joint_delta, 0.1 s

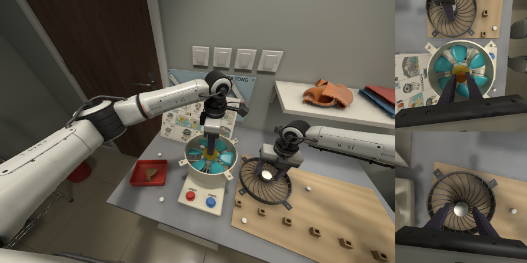R joints 89 39 -111 88 -90 68 -125, 500 -229 51, 0 0 -100, -11 -99 0, 70. L joints 81 11 -76 77 -101 100 153, 502 24 180, 0 0 -100, -100 2 0, 29. Torso joints 390. Base. Head 10 42. Camera 152 15 585, 73 13 -67, 18 -98 0

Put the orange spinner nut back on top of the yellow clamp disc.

R497500499500497497501500 L494502496502496494500471 B500500500 E501500
